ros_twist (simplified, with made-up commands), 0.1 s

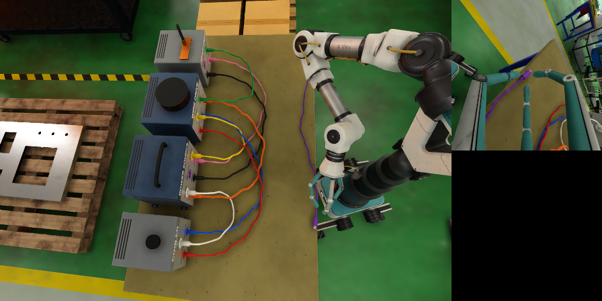R 314 60 69, 31 68 -67, 93 -6 37, 34, tips 0 -24 199, 20 11 199, -20 11 199. Base. Camera 580 96 1089, 2 -34 -94, -96 27 -12

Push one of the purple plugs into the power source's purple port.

twist: {linear: {x: 0.001, y: 0.002, z: 0.004}, angular: {x: 0.00, y: 0.00, z: 0.00}}
gripper: {position: 0.033}
thumb: {thumb_x: 0.000, thumb_y: 0.000, thumb_z: 0.000}
index: {index_x: 0.000, index_y: 0.000, index_z: 0.000}
middle: {middle_x: 0.000, middle_y: 0.000, middle_z: 0.000}
cmd_vel: {linear: {x: 0.000, y: 0.000}, angular: {z: 0.00}}
